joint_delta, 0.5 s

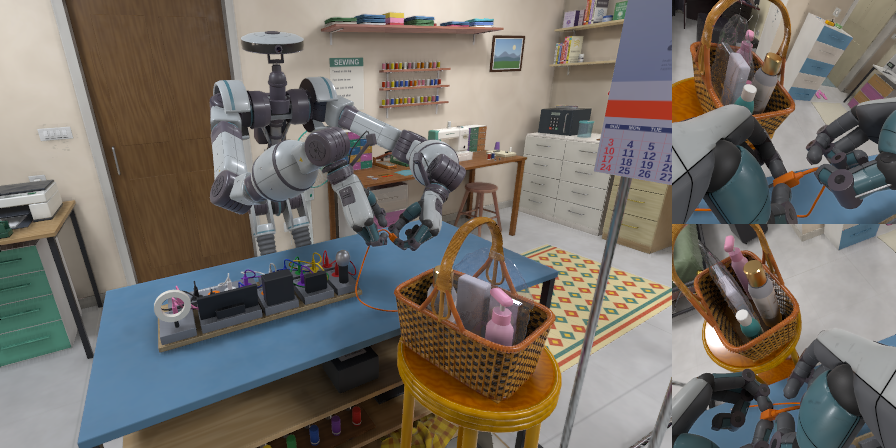R joints 76 13 -31 70 41 -91 79, 911 -32 226, -8 67 -73, 71 -47 -52, 9, tips 24 37 133, 26 79 135, 8 54 93. L joints 85 25 -64 59 100 -51 30, 914 -5 191, -28 -75 -60, -96 19 21, 0, tips 24 -43 133, 27 -70 135, 9 -56 79. Torso joints 518. Base. Camera 1637 -511 576, -84 40 -35, 45 89 -4

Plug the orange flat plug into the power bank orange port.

R507492479506459477548501t500500500i500499500m501500500 L500500500500500500499501t501493497i501506497m500500500 B500500500
